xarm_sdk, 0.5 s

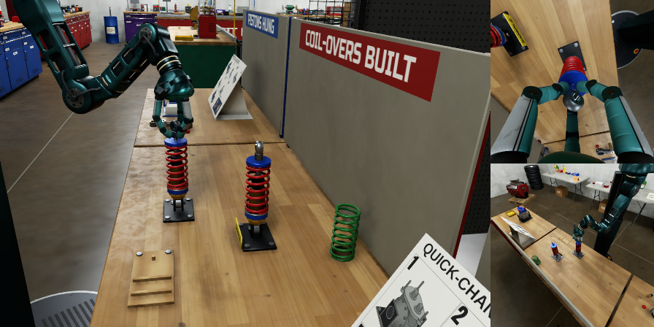R 309 -336 236, 0 -1 -100, -17 98 -1, 16, tips 0 -15 152, 15 9 153, -15 9 153. Base. Camera -209 -1233 566, 60 71 -38, 77 -64 3
arm.set_servo_cartesian([309.1, -335.6, 235.9, -179.7, 0.1, -170.0])
arm.set_gripper_position(95)
arm.move_thumb(0.0, -15.1, 152.2)
arm.move_index(14.9, 8.6, 152.6)
arm.move_middle(-15.0, 8.7, 153.4)
base.move(0.0, 0.0, 0.0)

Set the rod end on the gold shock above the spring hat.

arm.set_servo_cartesian([309.0, -336.5, 234.8, -179.7, -0.1, -170.0])
arm.set_gripper_position(262)
arm.move_thumb(0.0, -32.2, 152.1)
arm.move_index(29.4, 16.5, 151.6)
arm.move_middle(-29.6, 17.6, 151.6)
base.move(0.1, 0.0, 0.0)
